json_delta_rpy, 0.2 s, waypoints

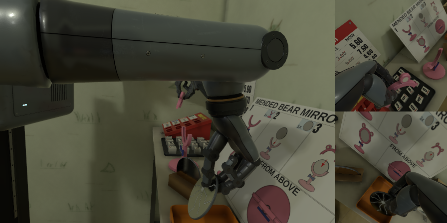R 611 -153 122, -40 -12 -91, 87 25 -42, 0, tips 17 38 123, 24 55 124, 6 54 124, -13 42 57. L 494 350 235, -19 -10 -98, -98 3 18, 5, tips 17 -35 122, 24 -57 124, 6 -57 124, -14 -43 56. Base. Camera 576 -504 309, -16 97 -17, 98 18 7

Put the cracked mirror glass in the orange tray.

{"right": {"position": {"x": -9.4, "y": -3.8, "z": -17.5}, "rotation": {"roll": 0.1, "pitch": 0.0, "yaw": 0.0}, "thumb": {"thumb_x": 1.9, "thumb_y": 14.9, "thumb_z": -5.5}, "index": {"index_x": -1.0, "index_y": -7.2, "index_z": -2.8}, "middle": {"middle_x": 0.0, "middle_y": -6.6, "middle_z": -3.5}, "ring": {"ring_x": 0.2, "ring_y": -0.8, "ring_z": 0.4}}, "left": {"position": {"x": -0.5, "y": -0.3, "z": 0.4}, "grip": 0.00, "thumb": {"thumb_x": 4.8, "thumb_y": -32.2, "thumb_z": -16.2}, "index": {"index_x": -2.0, "index_y": 18.7, "index_z": -8.4}, "middle": {"middle_x": 0.0, "middle_y": 17.2, "middle_z": -9.3}, "ring": {"ring_x": 0.1, "ring_y": 0.0, "ring_z": -0.1}}}
